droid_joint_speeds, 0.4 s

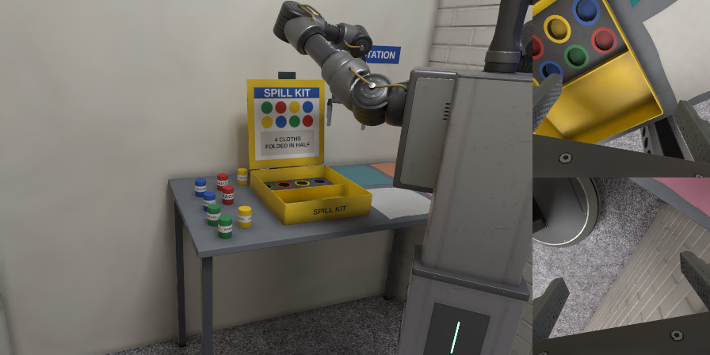R joints 132 16 -109 122 -63 31 111, 410 -107 1101, 0 -1 -100, 100 -8 0, 110. L joints 141 51 -132 122 -75 25 153, 428 383 1071, 0 0 -100, 1 -100 0, 110. Torso joints 724. Base. Camera -957 142 1340, 88 34 -33, 37 -93 4

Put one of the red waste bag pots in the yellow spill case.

[0.00, 0.00, 0.00, 0.00, 0.00, 0.00, 0.00, 0.00, 0.00, 0.00, 0.00, 0.00, 0.00, 0.00, 0.00, 0.00, 0.000, 0.000, 0.000, 0.514]
